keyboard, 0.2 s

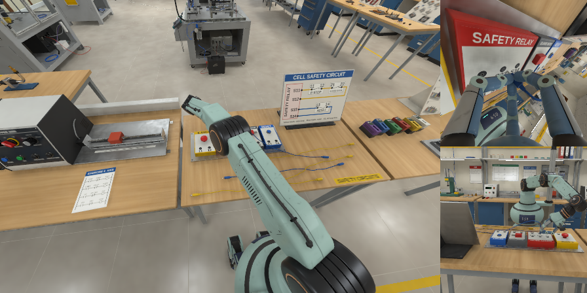R 43 628 551, 71 70 -7, 69 -72 -8, 5, tips 0 -9 142, 11 2 144, -12 3 144. Base. Camera 715, 0 81 58, 100 0 0

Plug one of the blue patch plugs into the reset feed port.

> a1 f6 s2 x5
